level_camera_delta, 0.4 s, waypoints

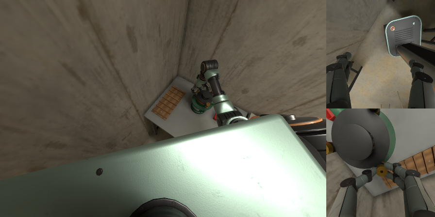R 252 672 467, 0 100 0, -88 0 -48, 14, tips 0 -16 145, 12 15 146, -12 16 146. L -272 813 -107, 0 100 0, 100 0 -4, 126, tips 0 75 146, 12 -74 147, -12 -74 147. Base. Camera 867, 0 90 44, 100 0 0

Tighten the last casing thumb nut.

R500500498500608500486t500516493i500489496m500487495 L500500500t500500500i500500500m500500500 B500500500
